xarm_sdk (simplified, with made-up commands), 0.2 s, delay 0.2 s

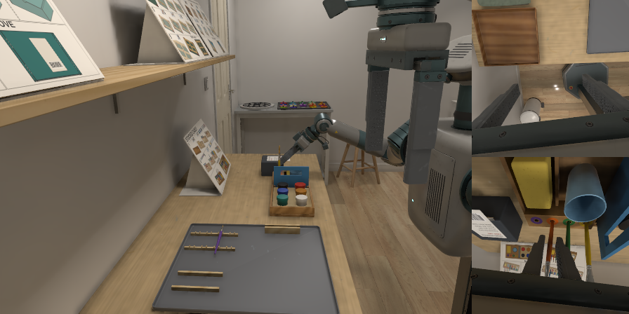R 433 -692 112, 67 -19 -71, 27 96 0, 22. L 395 395 477, 0 0 -100, 0 -100 0, 128. Base. Camera 594 861 627, 3 -95 -30, -100 -2 -4
right.set_servo_cartesian([432.9, -692.1, 112.4, -179.9, 44.4, 164.1])
right.set_gripper_position(146)
left.set_servo_cartesian([395.1, 394.5, 476.6, 180.0, 0.1, 0.0])
left.set_gripper_position(850)
base.move(0.0, 0.0, 0.0)

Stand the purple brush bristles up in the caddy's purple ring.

right.set_servo_cartesian([426.8, -690.8, 117.3, -180.0, 44.3, 164.1])
right.set_gripper_position(148)
left.set_servo_cartesian([395.2, 394.2, 476.8, 180.0, 0.1, 0.0])
